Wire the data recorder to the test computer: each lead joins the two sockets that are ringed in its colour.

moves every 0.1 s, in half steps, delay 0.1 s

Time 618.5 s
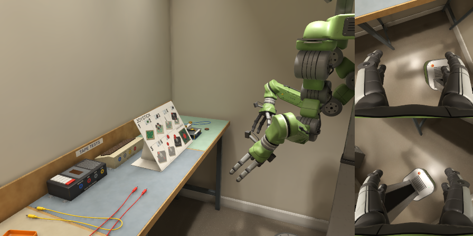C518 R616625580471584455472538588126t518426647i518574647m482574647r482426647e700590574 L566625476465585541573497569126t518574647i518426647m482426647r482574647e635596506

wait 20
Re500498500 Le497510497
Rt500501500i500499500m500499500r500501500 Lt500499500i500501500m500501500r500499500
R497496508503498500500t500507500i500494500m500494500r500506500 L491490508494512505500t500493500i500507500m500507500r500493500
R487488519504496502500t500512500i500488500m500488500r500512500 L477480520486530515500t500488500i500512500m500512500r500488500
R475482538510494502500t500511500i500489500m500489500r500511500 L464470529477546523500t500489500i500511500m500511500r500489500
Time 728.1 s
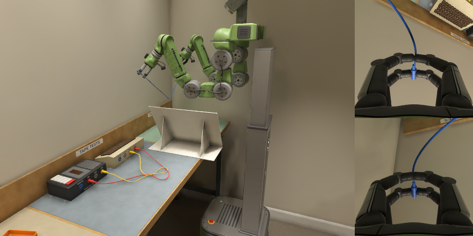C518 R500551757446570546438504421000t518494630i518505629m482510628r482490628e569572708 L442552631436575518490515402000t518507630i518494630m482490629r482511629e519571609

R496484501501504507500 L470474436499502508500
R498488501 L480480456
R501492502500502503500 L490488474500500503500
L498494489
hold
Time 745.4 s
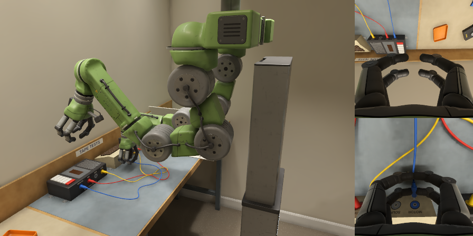C518 R434656553502600499458500409000t519494630i518505630m482510628r482490628e506590529 L407579457460591512459494409020t519518631i518482631m482482630r482518631e485576432

hold
hold
hold
hold
R500498500
R496500501
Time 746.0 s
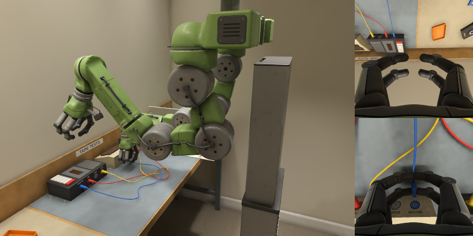C518 R434657553502600499458500409000t519494630i518505630m482510628r482490628e506590529 L407578456459590512459494409020t519518631i518482631m482482630r482518631e485575432

R493500504501500502500
R493500504
R493500504501500502500
R493500504500500503500
R493500504500500503500
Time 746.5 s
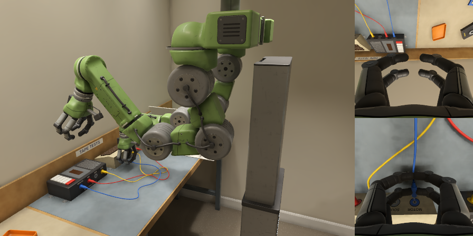C518 R431657554501600499458500409000t519494630i518505630m482510628r482490628e504589530 L407578456459590512459494409020t519518631i518482631m482482630r482518631e485575432

R493498504 L504498499
R493498504
R493498504
R493498504
R491498505
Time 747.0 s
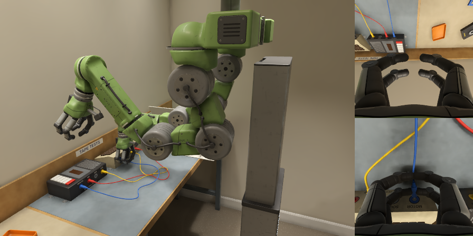C518 R429657555500600499458500409000t519494630i518505630m482510628r482490628e502588531 L407578456459590512459494409020t519518631i518482631m482482630r482518631e485575432

R490498506
R487496506 L500500500
R487498506
R485496508
R481496509
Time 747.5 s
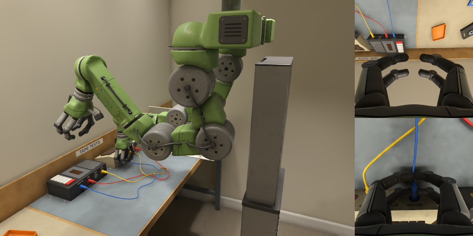C518 R427657555500600500458500409000t519494630i518505630m482510628r482490628e500586531 L407578456459590512459494409020t519518631i518482631m482482630r482518631e485575432

R479496510
R479494510
hold
hold
R487496506
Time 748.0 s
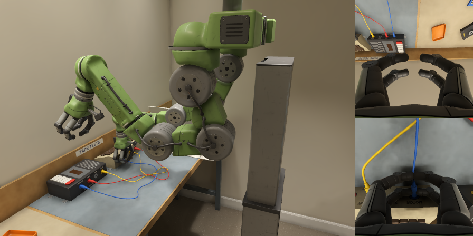C518 R426657556500600500458500409000t519494630i518505630m482510628r482490628e498586532 L407578456459590512459494409020t519518631i518482631m482482630r482518631e485575432

hold
hold
R498496501
R507496496
R509498495r500527480
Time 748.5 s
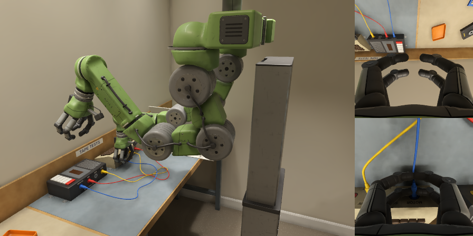C518 R426657556500600500458500409000t519494630i518505630m482510629r482490629e500586531 L407578456459591512459494409020t519518631i518482631m482482630r482518631e485575432

hold
Rm500473480
hold
hold
Ri500472476m500473479
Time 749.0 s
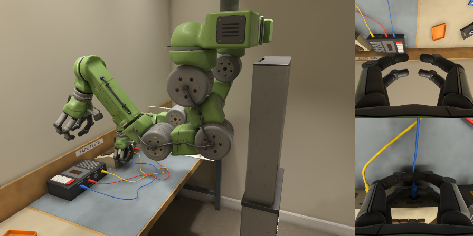C518 R427657556500600499458499409000t519494630i518505630m482510629r482490629e500587531 L407578456459591512459494409020t519518631i518482631m482482630r482518631e485575432

hold
hold
R504498499
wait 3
Rt500517487i500474478m500474481r500526481
Rt500509492i500485487m500483489r500517489
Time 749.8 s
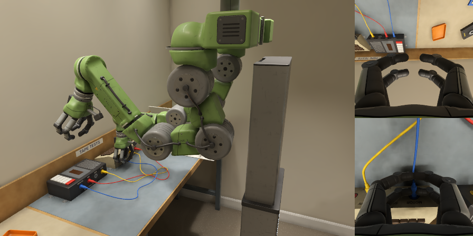C518 R427657556500600499458500409000t519494630i518505630m482510629r482490629e500586531 L407578456459591512459494409020t519518631i518482631m482482630r482518631e486575432

Rt500496499i500502497m500498498r500502498
Rt500489502i500511501m500506502r500494502
Rt500490501i500512501m500507501r500494501
Rt500491501i500511502m500507501r500494501
Rt500498500i500504501m500503501r500497501
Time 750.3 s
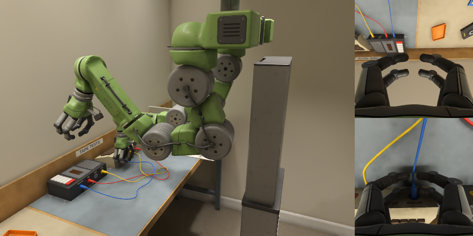C518 R427657555500600499458500409015t519484631i518515630m482515630r482485630e500586531 L407578456459590512459494409020t519518631i518482631m482482630r482518631e485575432

Rr500499500
Rm500499500r500501500
R504500499
hold
R506498498
R504494499
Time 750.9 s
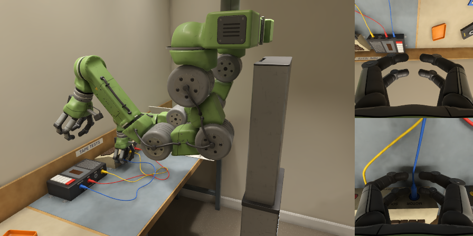C518 R427657555500600500458500409018t519483631i518517631m482517631r482483631e500587531 L407578456459590512459494409020t519518631i518482631m482482630r482518631e485575432

R503486500
R501474502
R503466500
R502452499
R502432499
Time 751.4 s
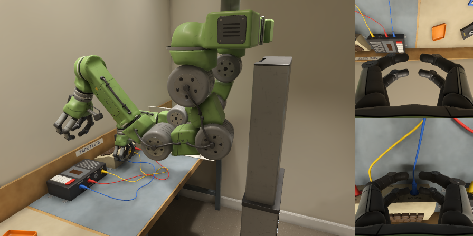C518 R427652555500600500458500409018t519483631i518517631m482517631r482483630e501586531 L407578456459590512459494409020t519518631i518482631m482482630r482518631e485575432

R503414500t500499500i500501500m500501500r500499500
R504404502496500501500
R504400502493500501500
R503398503491500502500r500499500
R503398503493500504500
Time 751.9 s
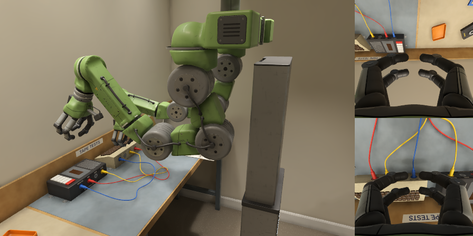C518 R428627556498600497458496409019t519482631i518518631m482518631r482483631e501575532 L407578456459590512459494409020t519518631i518482631m482482630r482518631e485575432

R503398503493498504500
R504398505491498502500
R504398505491500502500
R504402502493500501500
R504410502494500502500
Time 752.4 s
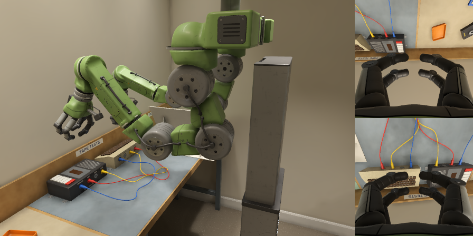C518 R428599556494599490459488410019t519482631i518518631m482518631r482482631e500557535 L407578456459590512459494409020t519518631i518482631m482482630r482518631e485575432

R503426503494500502500
R503448503
R503468500
R502486499
hold
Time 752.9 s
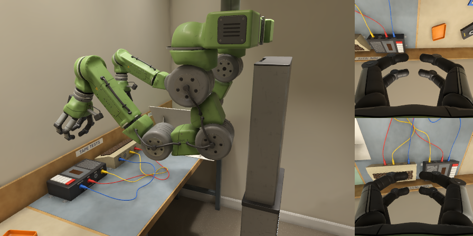C518 R428585557493599487459485410019t519482631i518518631m482518631r482482631e499548536 L407578456459590512459494409020t519518631i518482631m482482630r482518631e485575432

R504500499498500501500
R504498499
hold
B499499500
B495494500
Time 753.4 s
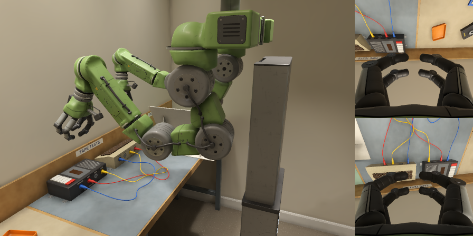C518 R428584557493599486459484410019t519482631i518518631m482518631r482482631e500548536 L407578456459590512459494409020t519518631i518482631m482482630r482518631e485575432

B489485500
B481476500
B474469500
B469462500
B465456500
